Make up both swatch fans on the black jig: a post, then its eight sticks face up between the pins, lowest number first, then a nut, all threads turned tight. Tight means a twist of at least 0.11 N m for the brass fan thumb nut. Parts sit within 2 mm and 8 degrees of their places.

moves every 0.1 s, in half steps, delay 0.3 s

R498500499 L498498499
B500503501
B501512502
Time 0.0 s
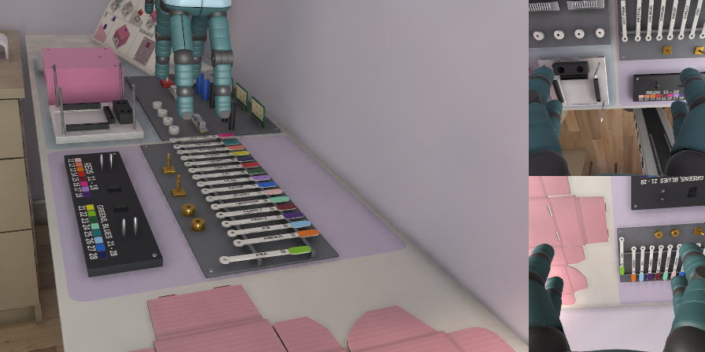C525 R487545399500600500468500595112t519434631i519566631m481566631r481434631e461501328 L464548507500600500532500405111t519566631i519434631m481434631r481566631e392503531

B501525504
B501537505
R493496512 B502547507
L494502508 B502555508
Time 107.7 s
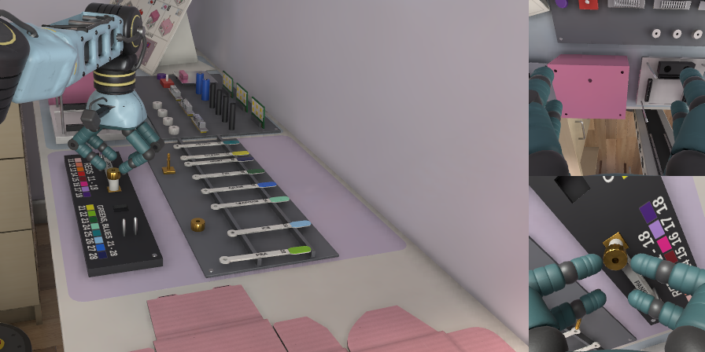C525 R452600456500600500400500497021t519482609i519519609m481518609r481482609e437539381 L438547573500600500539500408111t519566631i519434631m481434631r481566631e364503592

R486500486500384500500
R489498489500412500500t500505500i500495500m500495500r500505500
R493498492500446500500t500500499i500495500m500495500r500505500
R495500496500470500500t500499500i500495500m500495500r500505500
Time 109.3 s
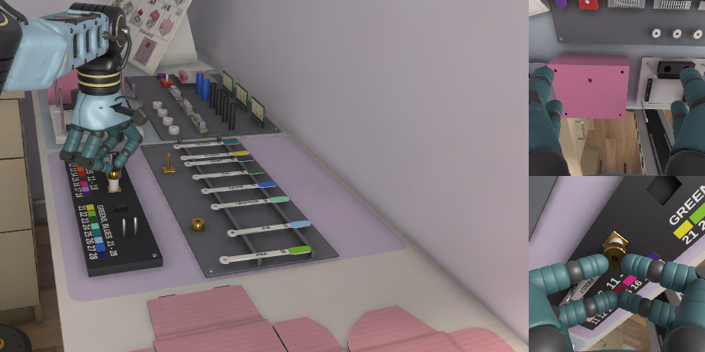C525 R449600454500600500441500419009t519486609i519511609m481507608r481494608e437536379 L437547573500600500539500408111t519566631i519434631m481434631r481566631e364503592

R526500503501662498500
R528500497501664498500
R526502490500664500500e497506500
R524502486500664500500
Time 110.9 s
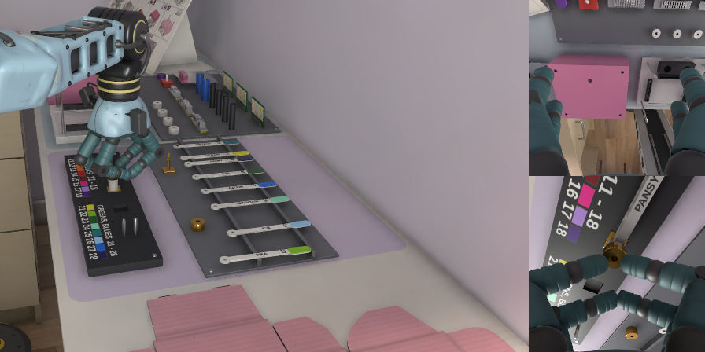C525 R456600448500600500580500560009t519486609i519511609m481506607r481494607e431540375 L437548573500600500539500408111t519566631i519434631m481434631r481566631e364503592

R471502508500664500500
R473502515500664500500
R475500519500662500500
R481502521501656498500
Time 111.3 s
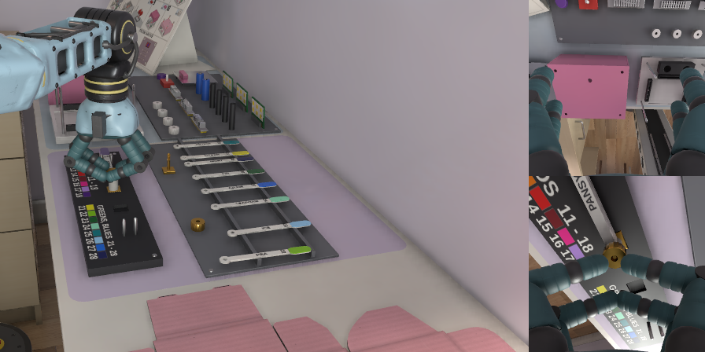C525 R452600447500600500597500475009t519486609i519511609m481506607r481494607e429542374 L438547572500600500539500408111t519566631i519434631m481434631r481566631e364503592

R487500523501644498500e498532522
R491500521500618500500e501526521
R496500518502590501500
R496502512502556501500
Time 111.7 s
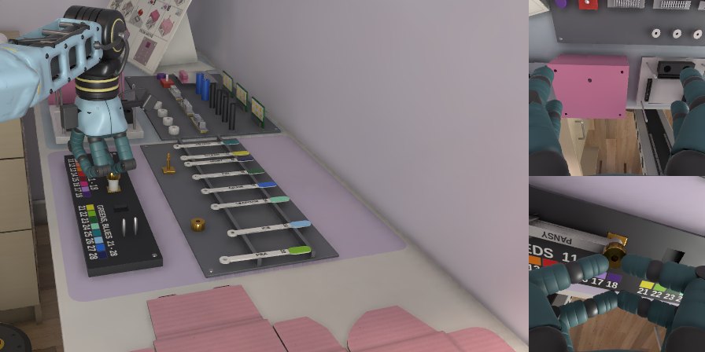C525 R448600449500600500544500410009t519486609i519511609m481506607r481494607e428547376 L438547572500600500539500408111t519566631i519434631m481434631r481566631e364503592

hold
hold
hold
hold
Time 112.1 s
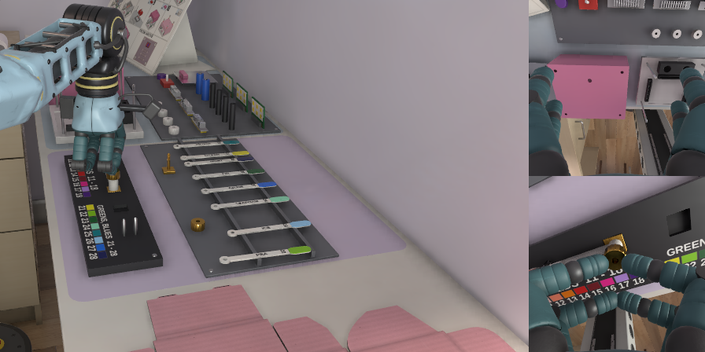C525 R448600451500600500497500400010t519486609i519512609m481506607r481494607e428549378 L438547572499600500539500408111t519566631i519434631m481434631r481566631e364503592

hold
R496502499500480500500i500494497m500497498r500503498
R495502496500458500500t500501499i500498499m500499499r500501499
R497502490500424500500t500499500i500501500m500501500r500499500
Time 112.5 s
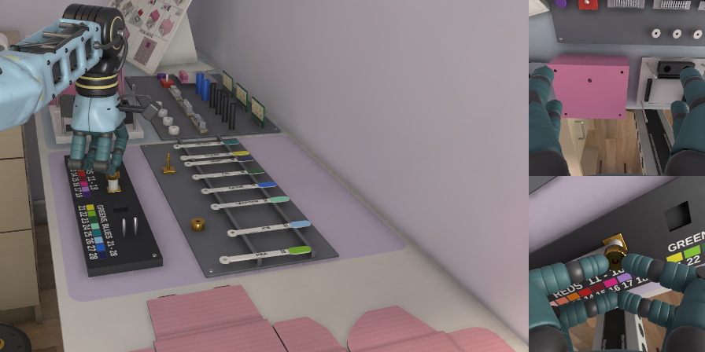C525 R448600451500600500495500400010t519486609i519512609m481506607r481494607e428549378 L438547572500600500539500408111t519566631i519434631m481434631r481566631e364503592

R501502486500396500500t500496500i500503500m500503500r500497500
R506500482499368502500t500494500i500506500m500505500r500495500
R512500481499350502500t500497501i500507501m500509501r500490501
R518500481500340500500t500499500m500509501r500491501
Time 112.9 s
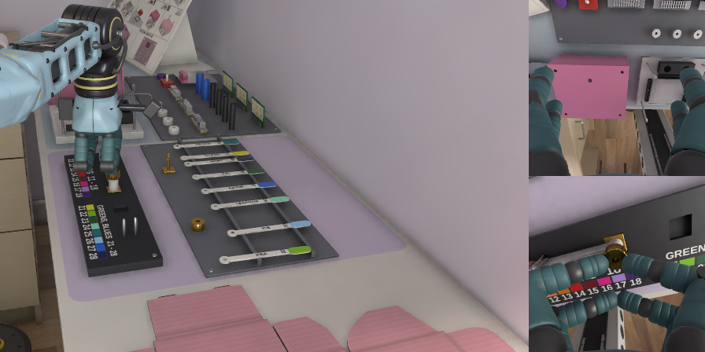C525 R448600450500600500526500404011t519485609i519512608m481508608r481493608e428547376 L438547572500600500539500408111t519566631i519434631m481434631r481566631e364503592

R521500483500336500500i500502500
R521498489500336500500
R524498496500334500500
R524498501500334500500r500499500
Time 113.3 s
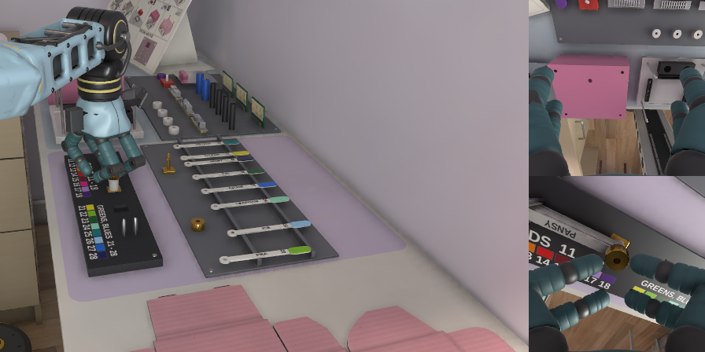C525 R451600447500600500593500464021t519482609i519519609m481517609r481483609e429543374 L438547573500600500539500408111t519566631i519434631m481434631r481566631e364503592

R525498507500334500500
R521498512500334500500
R518498516498334499500e522494520
R514498521500334500500
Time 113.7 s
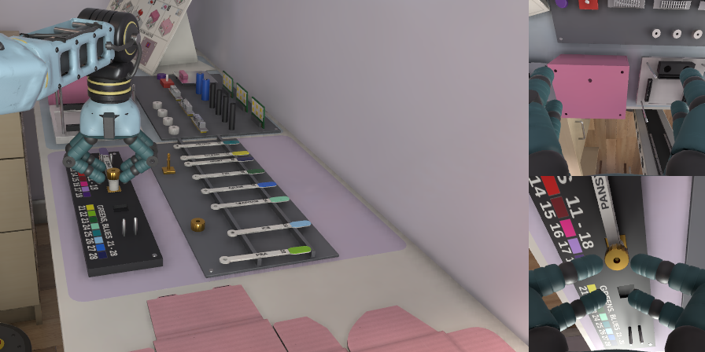C525 R455600448500600500586500550021t519482609i519518609m481518609r481482609e430541375 L438547573500600500539500408111t519566631i519434631m481434631r481566631e364503592

R509498525500334500500
R503498525500334500500
R497500526500334500500
R490500525500334500500
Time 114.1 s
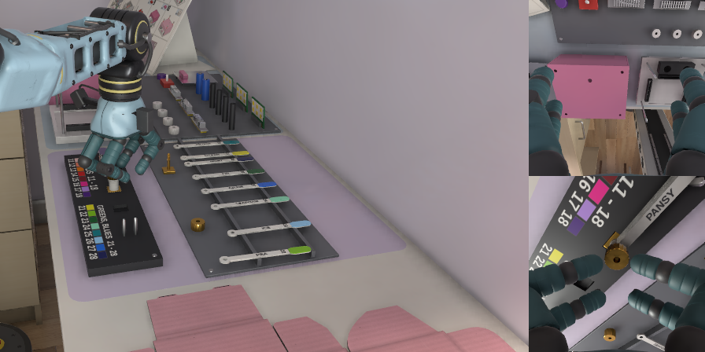C525 R457600451500600500525500597021t519482609i519518609m481518609r481482609e433540378 L438547572500600500539500408111t519566631i519434631m481434631r481566631e364503592

R485500522500334500500
R481498518501334498500
R476498514500336500500
R477498510500344500500
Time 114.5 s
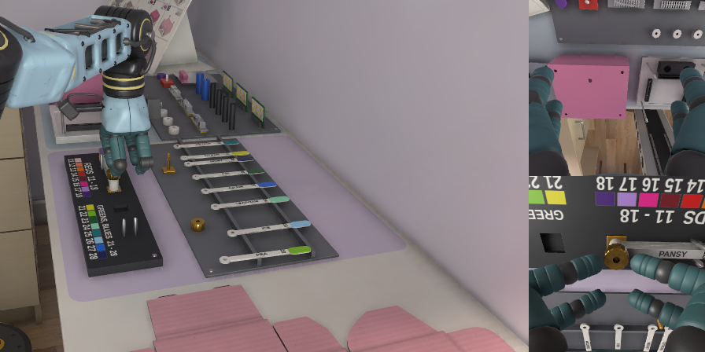C525 R456600454500600500440500580021t519482609i519518609m481518609r481482609e436540381 L438547573500600500539500408111t519566631i519434631m481434631r481566631e364503592

R476500504500356500500t500505500i500495500m500495500r500505500
R482500501500382500500
R484498498500410500500t500505500i500495500
R490498497500444500500t500505500i500495500m500496500r500505500
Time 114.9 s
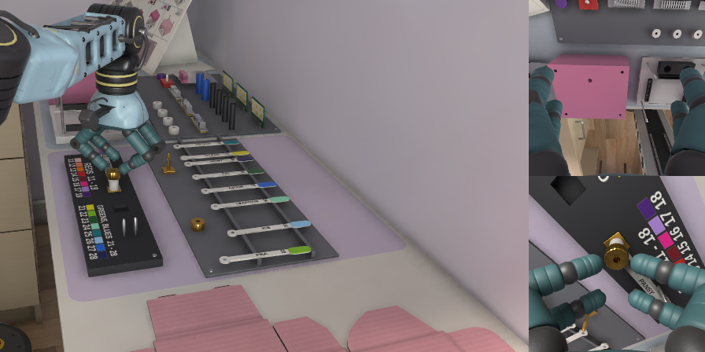C525 R453600456500600500400500507019t519483609i519518609m481517609r481483609e437539382 L438547573500600500539500408111t519566631i519434631m481434631r481566631e364503592

Rt500505500i500501500m500496500r500505500
Rt500503500i500501500m500496500r500505500
Rt500499500m500496501r500505501
Rm500496501r500505501
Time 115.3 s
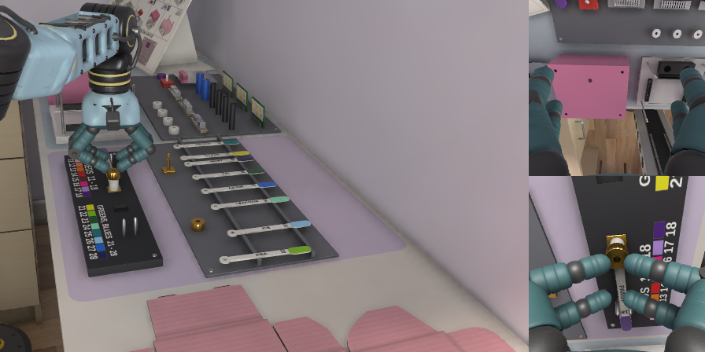C525 R451600456500600500405500468009t519488609i519513609m481512609r481489609e437539381 L437547573500600500539500408111t519566631i519434631m481434631r481566631e364503592

Rm500495500r500504500
Rt500504498i500495497m500496497r500504496
R498500499500502500500t500510493i500485489m500488488r500512488
R502500501500516500500t500515487i500479481m500481479r500519479
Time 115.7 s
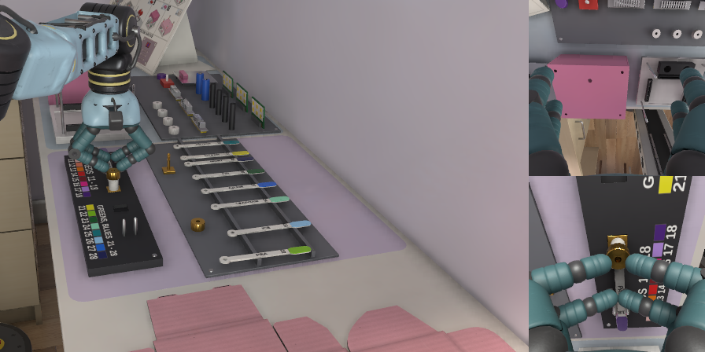C525 R451600456500600500406500467011t519488609i519514609m481508610r481494610e437539381 L438547573500600500539500408111t519566631i519434631m481434631r481566631e364503592

R504500501500538500500t500516486i500478478m500481479r500519479e505498504
R509500502501570498500m500482481r500518481
R514500501501600498500m500482482
R518500496500626500500
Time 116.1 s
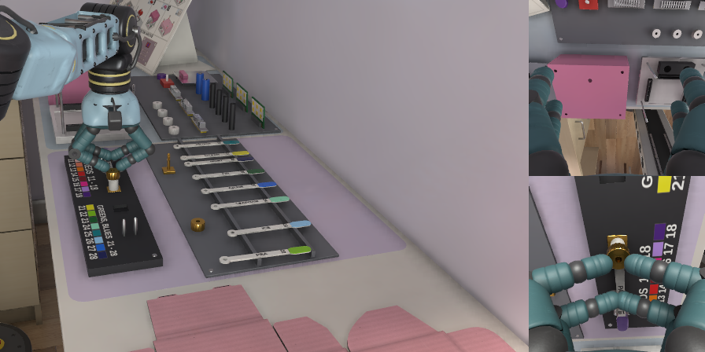C525 R452600456500600500403500478008t519489609i519514609m481505607r481496607e437539381 L438547572500600500539500408111t519566631i519434631m481434631r481566631e364503592

R521500493500644500500
R519500489500654500500
R518500484501660498500
R515500481501662498500
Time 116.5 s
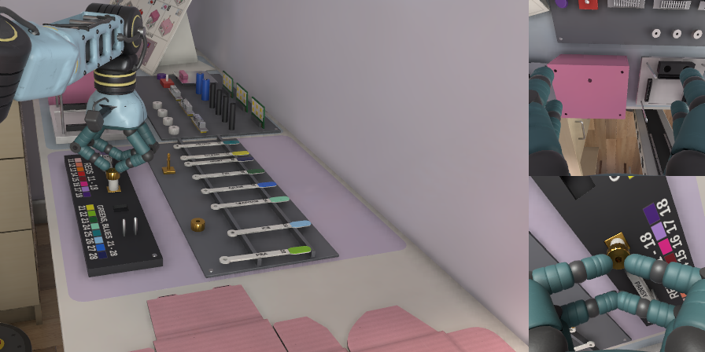C525 R454600456500600500405500533008t519489609i519514609m481505607r481496607e437539381 L438547572500600500539500408111t519566631i519434631m481434631r481566631e364503592

R510502477500662500500
R504502475500664500500
R497502475500664500500e485498483
R490502477500664500500
